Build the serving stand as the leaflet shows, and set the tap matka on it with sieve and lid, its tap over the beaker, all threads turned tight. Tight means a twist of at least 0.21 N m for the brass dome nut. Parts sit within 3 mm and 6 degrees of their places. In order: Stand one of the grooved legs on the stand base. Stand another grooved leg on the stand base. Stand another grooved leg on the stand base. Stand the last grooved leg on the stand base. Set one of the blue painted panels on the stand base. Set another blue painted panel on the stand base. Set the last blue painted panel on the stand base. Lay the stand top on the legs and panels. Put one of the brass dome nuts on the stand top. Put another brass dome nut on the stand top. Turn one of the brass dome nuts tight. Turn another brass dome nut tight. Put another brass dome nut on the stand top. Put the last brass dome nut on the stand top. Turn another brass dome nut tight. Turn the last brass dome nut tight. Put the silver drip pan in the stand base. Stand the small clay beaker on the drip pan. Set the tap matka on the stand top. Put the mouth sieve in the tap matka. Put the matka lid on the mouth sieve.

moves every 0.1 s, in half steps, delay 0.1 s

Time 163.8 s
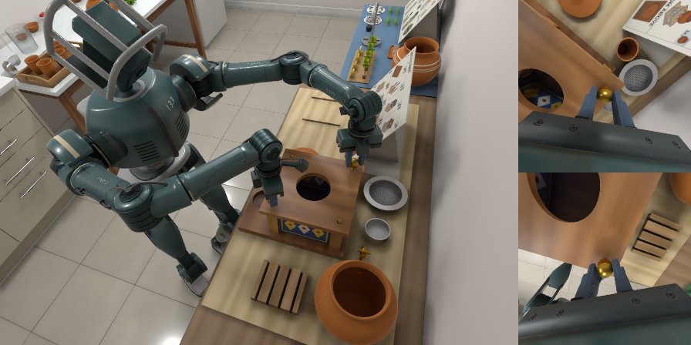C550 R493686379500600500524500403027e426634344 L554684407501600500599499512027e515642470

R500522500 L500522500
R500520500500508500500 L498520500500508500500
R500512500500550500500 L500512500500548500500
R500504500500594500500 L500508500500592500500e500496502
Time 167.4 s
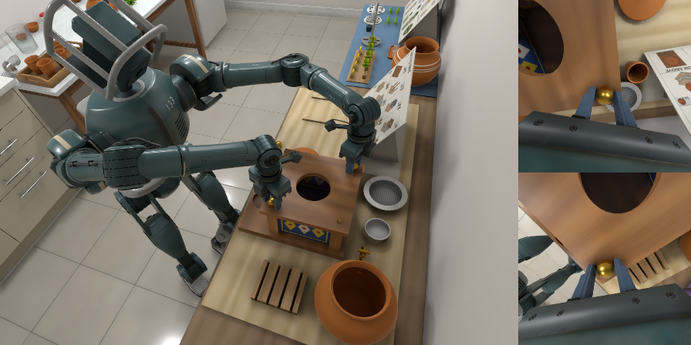C550 R492691379500600500577500436036e425614354 L554689407500600499561500579036e515644471

R500500500500380500500 L500498500500380500500
R502500500500380500500 L500500500500378502500
R500500500498380500500 L500500500500378502500
R500500500498380500500 L500500500500380500500
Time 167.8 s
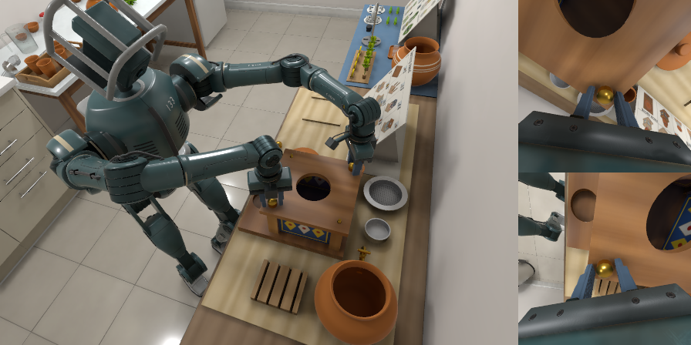C550 R493691379500600500598500519036e425620350 L555689407500600500478500598036e515644471

R500500500500380500500e500514490 L498500500500380500500e498494502
R500500498500380500500 L498500500500380500500
R500500498498380500500 L500500502500380500500
R500500500498380500500 L500500500500380500500
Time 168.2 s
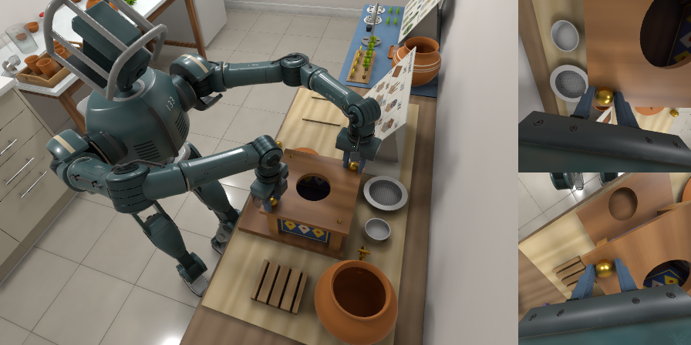C550 R493691379500600500547500588036e425623348 L554689407500600500410500543036e515644471

R500500502500380500500 L500500500500380500500
R500500500500380500500 L500500500500380500500
R500502500500380500500 L500500500500380500500
R500500500498380500500 L500500500500380500500
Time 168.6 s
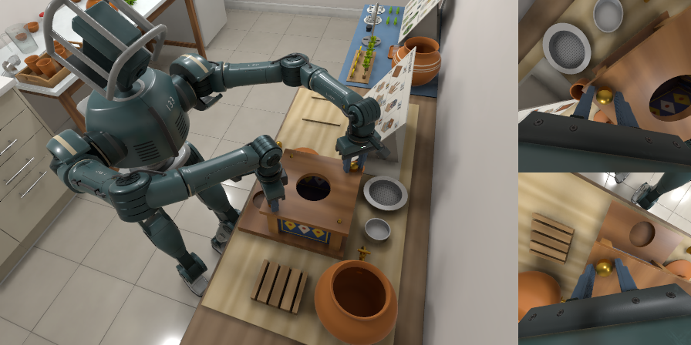C550 R493691379500600500460500592036e426628345 L554689407500600500410500457036e515644471

R500500500498380500500 L500500500500378500500
R500500500500380502500 L500500500500378500500
R500500500500380502500e502508500 L500500500500380500500e500494502
R500502500500380500500 L500502500500380500500
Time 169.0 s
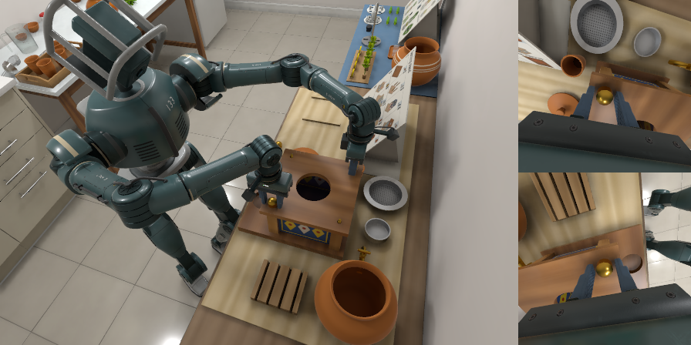C550 R493691379500600500404500527036e426631344 L554689407500600500477500403036e515644471

R500500500498380500500 L500500500500380500500
R500500500498380500500 L500500498500380500500
R502500500500380500500 L500500500500378500500
R500500500500380500500 L500500500500378500500
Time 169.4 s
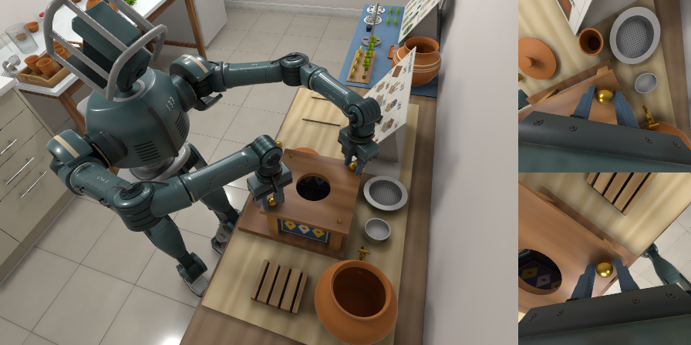C550 R493691379500600499419500442036e426633344 L554689407501600500562500421036e515643471

R500500500500396500464 L500500500500396500464
R500502500500478500500 L500500500500480500500
R500502500500568500500 L500500500500568500500
R500500500500612500500e499484504 L500502500500612500500
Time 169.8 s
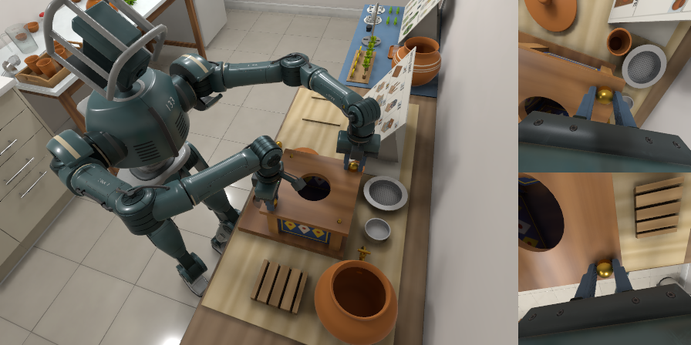C550 R493691379501600500466500406027e426636343 L554689407501600500595499469028e515644471

R500500500500620500500 L502502500500620500500
R500500500502620500500 L502502500500622500500
R500500500502620500500 L502502500500620500500
R500500502502620500500 L500502500500620500500
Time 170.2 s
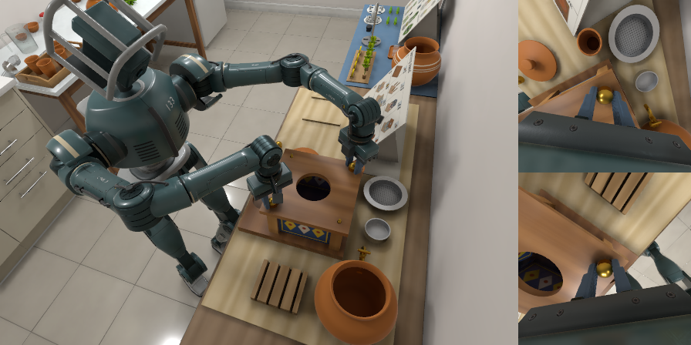C550 R493691379500600500403500475027e426632344 L554689407500600500528500404027e515644471

R500500502500620500500 L500502500500620500500
R502500500500620500500e499480506 L500502500500622498500e498494500
R502500500502620500500 L500502500500622498500
R502500500502620498500 L502502500500622500500
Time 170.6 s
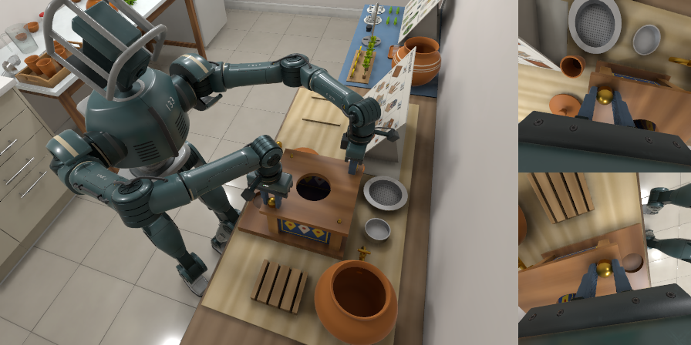C550 R493691379500600499414500550027e426630345 L554689407500600500453500412027e515644471

R500500500500620498500 L502502498500620500500
R500500500500620500500 L500502498500620500500
R500500500502620500500 L500502500500622500500
R502500500502620500500e500478512 L502502500498622500500
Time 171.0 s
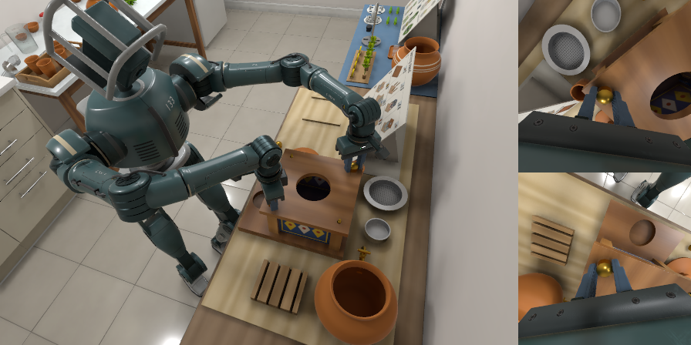C550 R493691379500600500485501599027e426627346 L554689407500600500402500482027e515644471

R502500500500620500500 L500502500498620500500
R502500500500620500500 L500502498500620500500
R500500500500622500500 L500502498500622498500
R500500500502622498500 L500502498500622498500
